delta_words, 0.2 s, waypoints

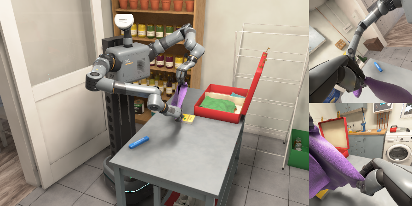R 119 772 1402, 13 75 65, 96 6 -26, 0, tips 17 42 121, 25 59 124, 6 59 123, -13 54 121. L 155 606 1534, -11 98 -16, 73 19 66, 0, tips 15 -43 121, 24 -54 124, 6 -58 125, -13 -50 121. Base. Camera 1748, -1 44 90, 100 2 0

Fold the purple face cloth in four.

R left 12 up 9 near 15 tipnear 5 cw 3 tipleft 2 close 1t503522489i499483493m500493497r500500500 L right 4 down 6 near 1 tipright 1t506477489i498517492m500509495r500499500 B500500500
